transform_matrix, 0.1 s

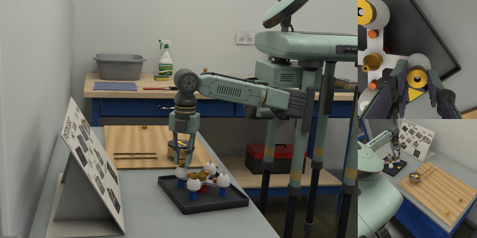R 615 386 954, -1 0 -100, 89 -45 0, 24. Base. Camera 874 1636 1415, -18 -95 -25, -98 18 5
matrix: 0.450 0.893 -0.006 0.615 0.893 -0.450 -0.004 0.386 -0.006 -0.004 -1.000 0.954; gripper: 0.024
base: 0.000 0.000 0.000

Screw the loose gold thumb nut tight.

matrix: 0.822 0.570 0.004 0.615 0.570 -0.822 -0.004 0.385 0.001 0.006 -1.000 0.954; gripper: 0.018
